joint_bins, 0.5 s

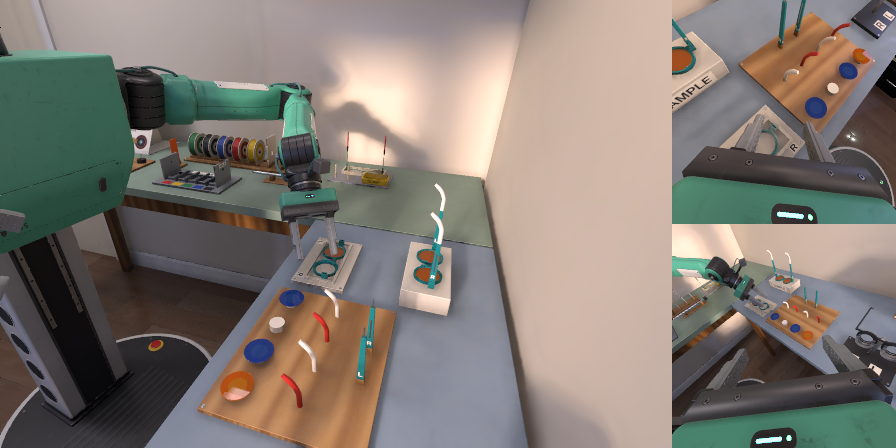R joints 30 49 3 141 -90 83 6, 434 -203 266, 44 72 -53, 84 -55 -5, 110. L joints 78 63 -88 122 -111 47 18, 564 191 74, 44 -47 -77, -73 -69 0, 58. Torso joints 547. Base. Camera 839 -321 456, -37 80 -48, 90 43 2

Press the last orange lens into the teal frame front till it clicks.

128 128 128 128 128 128 128 255 134 66 128 118 94 155 187 134 128 128 128 128
